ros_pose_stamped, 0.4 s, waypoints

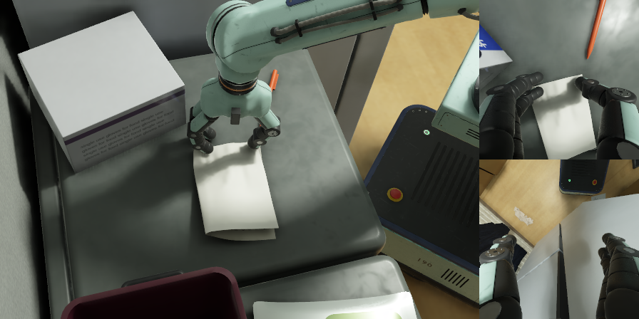R 490 -225 1153, 0 0 -100, 0 100 0, 152, tips 0 -92 177, 15 90 178, -15 90 178. L 485 621 929, 4 -4 -100, -87 -49 -2, 58, tips 0 41 176, 15 -38 178, -15 -42 177. Camera 213 1144 1810, 23 -48 -85, -86 -50 5
right_pose: {position: {x: 0.4896, y: -0.2249, z: 1.1534}, orientation: {x: 0.000, y: 1.000, z: 0.000, w: 0.001}}
right_gripper: {position: 0.1523}
right_thumb: {thumb_x: 0.0000, thumb_y: -0.0918, thumb_z: 0.1767}
right_index: {index_x: 0.0152, index_y: 0.0901, index_z: 0.1782}
right_middle: {middle_x: -0.0152, middle_y: 0.0901, middle_z: 0.1782}
left_pose: {position: {x: 0.4849, y: 0.6214, z: 0.9291}, orientation: {x: 0.862, y: -0.506, z: 0.025, w: 0.006}}
left_gripper: {position: 0.0582}
left_thumb: {thumb_x: 0.0000, thumb_y: 0.0407, thumb_z: 0.1759}
left_index: {index_x: 0.0152, index_y: -0.0383, index_z: 0.1785}
left_middle: {middle_x: -0.0152, middle_y: -0.0417, middle_z: 0.1775}

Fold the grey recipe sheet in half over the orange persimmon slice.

right_pose: {position: {x: 0.4899, y: -0.2245, z: 1.1534}, orientation: {x: 0.000, y: 1.000, z: 0.000, w: 0.000}}
left_pose: {position: {x: 0.4842, y: 0.6216, z: 0.9251}, orientation: {x: 0.862, y: -0.506, z: 0.027, w: 0.005}}
left_gripper: {position: 0.0486}
left_thumb: {thumb_x: 0.0000, thumb_y: 0.0345, thumb_z: 0.1754}
left_index: {index_x: 0.0152, index_y: -0.0320, index_z: 0.1769}
left_middle: {middle_x: -0.0152, middle_y: -0.0369, middle_z: 0.1771}
